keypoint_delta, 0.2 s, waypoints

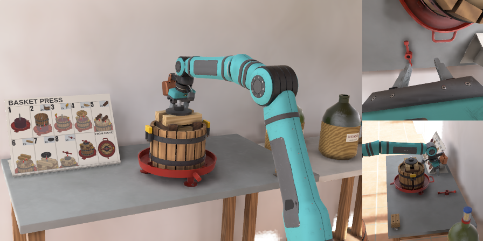R 0 477 1896, -16 97 20, -79 -1 -61, 58. Base. Camera 660, 1 26 97, 100 -4 0

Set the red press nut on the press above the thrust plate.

R501546567528506468518508483 B500500500
